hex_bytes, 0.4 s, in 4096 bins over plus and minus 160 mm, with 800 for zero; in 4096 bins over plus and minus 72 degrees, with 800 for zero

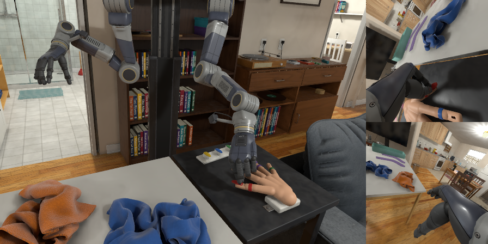R -444 277 926, 21 92 -33, -25 -27 -93, 96, tips 15 -12 123, 21 106 124, 4 106 125, -13 107 122, -28 104 102. L 199 462 629, 22 96 -15, 38 6 92, 0, tips 14 -39 125, 17 -49 125, 6 -44 72, -10 -40 64, -21 -39 58. Base. Camera 510, 2 41 91, 100 -6 0

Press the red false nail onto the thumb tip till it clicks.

7F77F37F77FE80380000080080080080080080080080080080080080080080080081B81285880B806803FEC8008008008008008008007FD7E88008017EA7FD7F37F8800800800
